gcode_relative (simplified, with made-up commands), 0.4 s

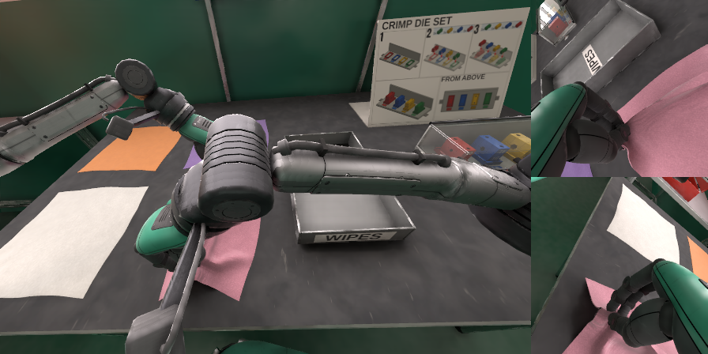R 294 173 57, 0 2 -100, -7 100 2, 0, tips 15 42 123, 23 54 125, 6 53 124, -10 43 56, -22 42 51. L 487 187 57, 0 1 -100, -10 99 1, 0, tips 21 -54 119, 16 -62 126, 5 -41 119, -10 -43 56, -22 -42 51. Base. Head 12 28. Camera 226 19 339, 67 18 -72, 20 -98 -7

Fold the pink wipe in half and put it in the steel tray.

T1 G91 G1 X0.7 Y-1.9 Z17.7 A-0.2 B0.0 C0.9 S0.0
T2 G91 G1 X0.4 Y-0.3 Z16.0
